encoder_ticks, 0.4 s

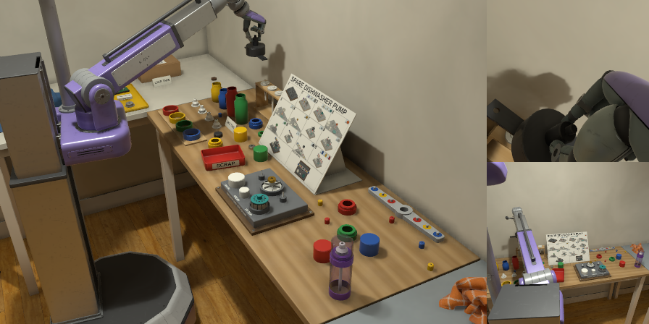R joints -20 110 152 -6 -74 10, 714 242 1182, 0 1 -100, 99 17 0, 3, tips 15 30 121, 15 65 122, 7 32 70, -8 28 65, -17 31 57. Torso joints 662. Base. Camera 109 -1833 1856, 21 84 -50, 96 -27 -5
1817,3305,152,1977,1210,2166,3,15,30,121,15,65,122,7,32,70,-8,28,65,-17,31,57,662,0,0,2048

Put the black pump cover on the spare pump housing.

1945,3339,114,2054,1180,2041,0,16,40,118,17,56,120,7,32,71,-8,28,64,-17,31,57,662,0,0,2048
